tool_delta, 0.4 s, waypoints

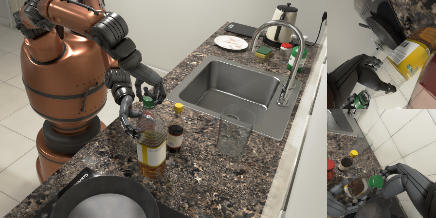R -3 503 749, 0 100 -1, 98 0 -18, 30, tips 13 18 104, 20 62 105, 5 60 104, -8 33 54. L -11 612 757, 85 17 -50, 52 -10 85, 66, tips 12 0 105, 17 -79 106, 3 -78 106, -11 -76 102. Camera 780, 4 58 81, 100 -7 0

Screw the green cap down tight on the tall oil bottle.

R500500500500500530484t502527491i498484496m500487496r500500496 L501499499500500500485t501473499i500514500m500507499r501503500
